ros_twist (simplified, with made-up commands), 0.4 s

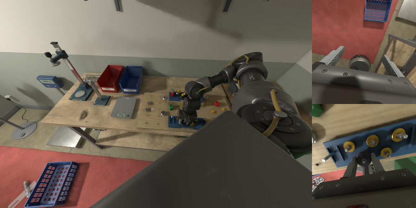R 290 -389 55, 1 1 -100, -62 -79 -1, 39. L 446 758 216, 1 0 -100, 79 -61 1, 110. Base. Head -32 52. Camera 89 -41 697, 54 -33 -78, -54 -84 -1

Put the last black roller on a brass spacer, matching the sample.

right_twist: {linear: {x: 0.000, y: 0.000, z: 0.000}, angular: {x: 0.00, y: 0.00, z: 0.00}}
right_gripper: {position: 0.051}
left_twist: {linear: {x: 0.001, y: 0.001, z: 0.000}, angular: {x: 0.00, y: 0.00, z: 0.00}}
left_gripper: {position: 0.110}
cmd_vel: {linear: {x: 0.000, y: 0.000}, angular: {z: 0.000}}
head: {pan: 0.00, tilt: 0.00}
